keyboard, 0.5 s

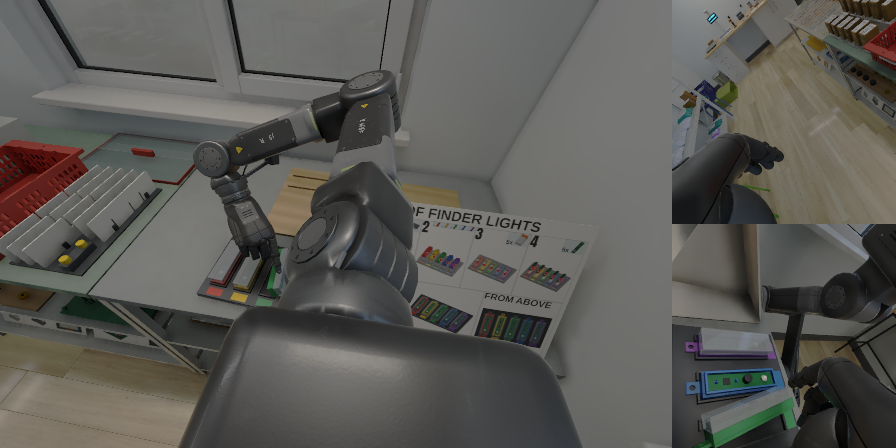R -141 497 367, 0 100 0, 59 0 -81, 72, tips 15 -12 123, 16 106 124, 7 43 74, -10 40 66, -21 39 60. L -522 78 -143, 0 100 0, 99 0 -15, 96, tips 15 12 123, 21 -106 124, 4 -106 125, -13 -107 122, -28 -104 102. Base. Head -81 47. Camera 602, 3 74 68, 100 -4 0

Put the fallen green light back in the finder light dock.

R> d1 s1 e8 x15 thumb 0 11 2 index 0 -12 1
